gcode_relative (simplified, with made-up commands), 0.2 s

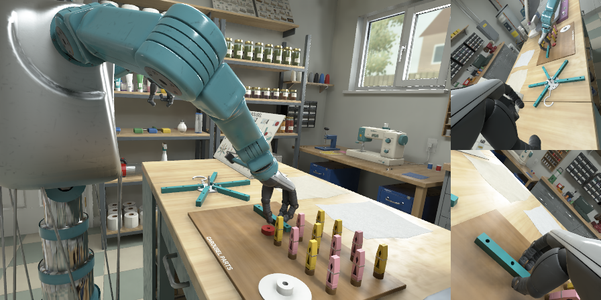R 411 -449 30, 0 0 -100, 98 -21 0, 23, tips 15 27 124, 22 65 125, 4 66 126. L 382 172 276, 0 0 -100, -49 87 0, 36, tips 15 -12 112, 15 -82 113, 6 -44 74. Base. Camera -95 -855 316, 62 76 -19, 78 -62 5

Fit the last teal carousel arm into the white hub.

T1 G91 G1 X0.4 Y-0.1 Z-0.8 A0.0 B0.0 C0.0 S20.9
T1 M100 (thumb) 0.9 4.3 -0.3
T1 M100 (index) 0.0 -3.0 0.0
T1 M100 (middle) 0.5 -3.2 0.5
